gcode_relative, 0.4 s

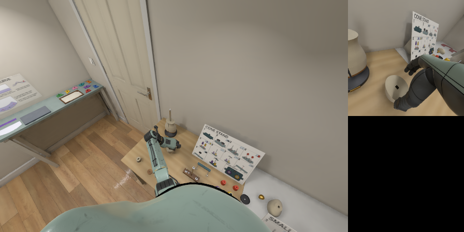R 515 288 97, 19 8 -98, 40 -92 0, 91, tips 19 1 149, 31 111 150, 8 111 150, -14 48 80. Base. Head 28 48. Camera 100 38 991, 59 32 -74, 47 -88 0

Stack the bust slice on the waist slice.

G91 G1 X5.2 Y-2.5 Z-0.1 A1.0 B-1.0 C9.6 S99.6
M100 (thumb) -0.1 -6.2 0.0
M100 (index) 0.0 5.4 0.0
M100 (middle) 0.0 5.3 0.0
